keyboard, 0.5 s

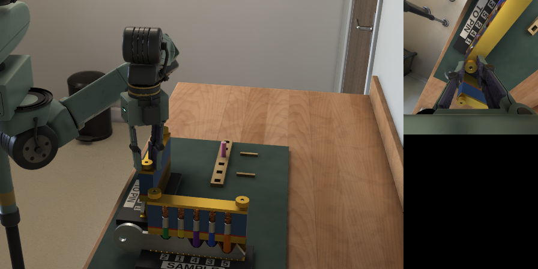R -106 581 1065, 0 100 0, 90 0 43, 24. Base. Camera 744, 1 44 90, 100 -2 0

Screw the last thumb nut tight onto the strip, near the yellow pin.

> e3 z10
